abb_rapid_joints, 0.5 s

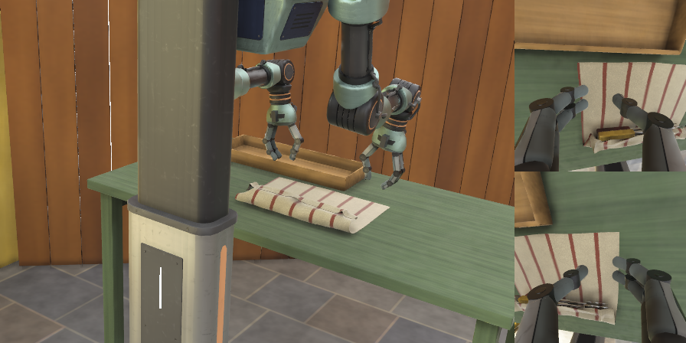R joints 19 -7 72 3 -91 92, 519 -146 89, 0 16 -99, 0 -99 -16, 35, tips 0 -26 145, 12 26 147, -12 25 147. L joints 19 -7 72 2 -90 92, 519 141 90, 0 -17 -99, 0 -99 17, 34, tips 0 26 145, 12 -25 147, -12 -25 147. Torso joints 888. Base. Camera -1011 -733 660, 80 50 -34, 55 -83 6
T_ROB_R: MoveAbsJ [18.7,-6.9,72.1,2.9,-90.5,92.3], vmax, fine, tool0;
T_ROB_R: g_MoveTo 34.6;
T_ROB_R: Set_thumb [0.0,-26.3,145.3];
T_ROB_R: Set_index [11.5,25.6,146.9];
T_ROB_R: Set_middle [-11.5,25.2,147.0];
T_ROB_L: MoveAbsJ [18.7,-7.4,72.3,2.5,-90.5,92.4], vmax, fine, tool0;
T_ROB_L: g_MoveTo 34.3;
T_ROB_L: Set_thumb [0.0,26.3,145.1];
T_ROB_L: Set_index [11.5,-25.0,146.6];
T_ROB_L: Set_middle [-11.5,-25.2,146.9];
Set_torso [888.2];
Set_base [0.0,0.0,0.0];

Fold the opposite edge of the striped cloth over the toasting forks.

T_ROB_R: MoveAbsJ [18.6,-7.0,73.5,2.8,-91.8,92.4], vmax, fine, tool0;
T_ROB_R: g_MoveTo 34.9;
T_ROB_R: Set_thumb [0.0,-26.4,145.6];
T_ROB_R: Set_index [11.5,26.3,146.4];
T_ROB_R: Set_middle [-11.5,25.1,147.1];
T_ROB_L: MoveAbsJ [18.6,-7.6,73.6,2.3,-91.7,92.5], vmax, fine, tool0;
T_ROB_L: g_MoveTo 34.6;
T_ROB_L: Set_thumb [0.0,26.7,145.3];
T_ROB_L: Set_index [11.5,-25.0,146.7];
T_ROB_L: Set_middle [-11.5,-26.0,146.8];
Set_torso [870.2];
Set_base [0.1,0.0,0.0];
